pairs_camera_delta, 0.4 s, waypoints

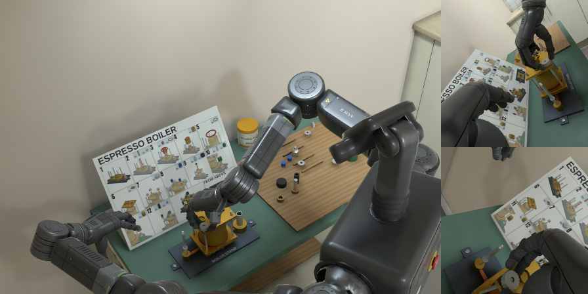R -45 214 1461, 3 73 68, -89 -29 35, 25, tips 15 27 124, 24 67 125, 6 67 125, -10 43 59, -22 40 54. L -257 247 1364, 24 57 79, -60 73 -34, 96, tips 15 12 123, 21 -106 124, 4 -106 125, -13 -107 122, -28 -104 102. Base. Camera 1281, -6 -75 -66

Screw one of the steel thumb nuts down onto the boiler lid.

R: position x=+1 y=-1 z=+1 rotation rx=-2.9 ry=-29.5 rz=-26.4 grip=+1 thumb thumb_x=+0 thumb_y=-1 thumb_z=+1 index index_x=+0 index_y=+0 index_z=+0 middle middle_x=+0 middle_y=+0 middle_z=+0 ring ring_x=+0 ring_y=-2 ring_z=+7 little little_x=+1 little_y=-1 little_z=+5 | L: position x=+0 y=+0 z=+0 | base forward=+0 left=+0 turn_left=+0.0
